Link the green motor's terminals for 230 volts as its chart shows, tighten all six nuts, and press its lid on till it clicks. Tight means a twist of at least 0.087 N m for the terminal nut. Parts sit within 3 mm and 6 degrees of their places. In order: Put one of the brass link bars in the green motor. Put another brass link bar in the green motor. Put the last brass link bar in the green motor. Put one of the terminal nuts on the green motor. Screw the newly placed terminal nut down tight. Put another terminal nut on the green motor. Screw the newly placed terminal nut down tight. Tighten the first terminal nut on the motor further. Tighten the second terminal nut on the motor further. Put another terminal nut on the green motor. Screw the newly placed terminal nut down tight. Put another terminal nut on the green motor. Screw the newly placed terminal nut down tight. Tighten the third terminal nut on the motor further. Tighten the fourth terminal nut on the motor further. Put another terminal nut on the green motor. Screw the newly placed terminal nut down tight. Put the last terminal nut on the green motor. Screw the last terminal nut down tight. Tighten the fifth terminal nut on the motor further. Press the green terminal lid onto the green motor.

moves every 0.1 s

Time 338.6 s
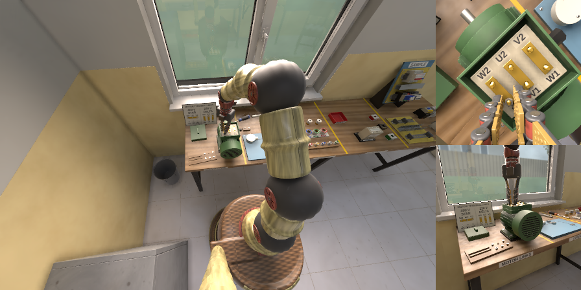C559 R514683393500600500583500444014e534548314

R501498499
hold
hold
hold
hold
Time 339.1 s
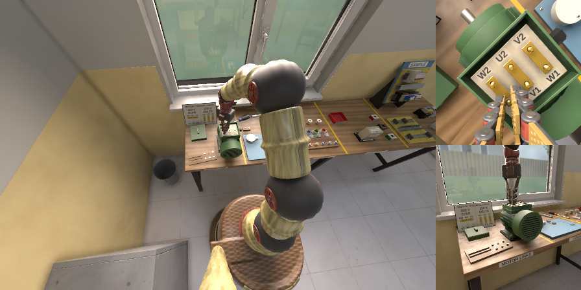C559 R514683393500600500583500444007e534548314

hold
hold
hold
R501498499500524500500
R501498500500548500500
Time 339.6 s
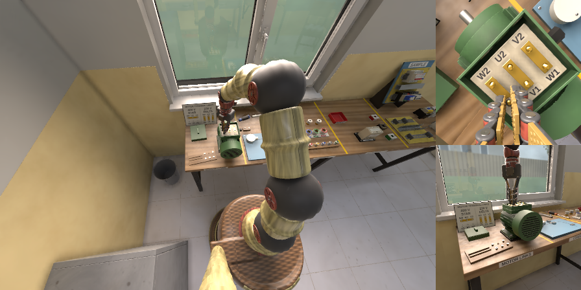C559 R514683393500600500576500435006e534548314

R501498500500560500500
R501498499500560499500
R501498499500561499500
R502498499500561500500
R502498499500561500500
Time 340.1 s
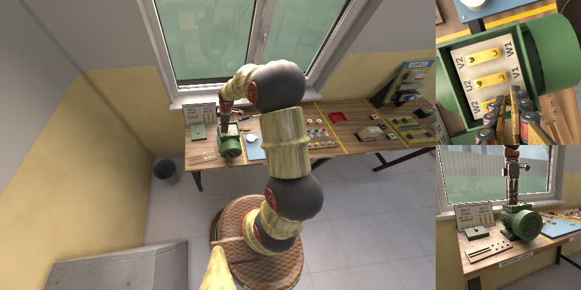C559 R514683393500600500478500402006e534548314

R501498499500561500500
R501498499500561500500
R501498499500561500500
R501498499500561500500
R501498499500560500500
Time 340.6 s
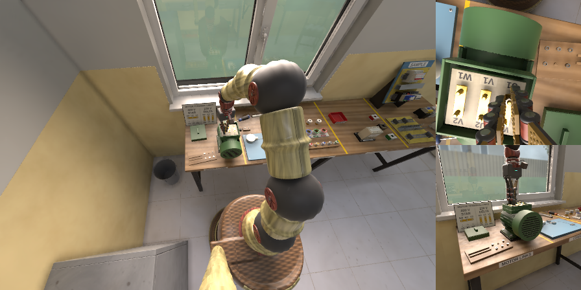C559 R514683393500600500403500475006e534548314

R501498499500560500500
R501498499500561499500
R501498499500561499500
R501498499500561500500
R501498499500561500500
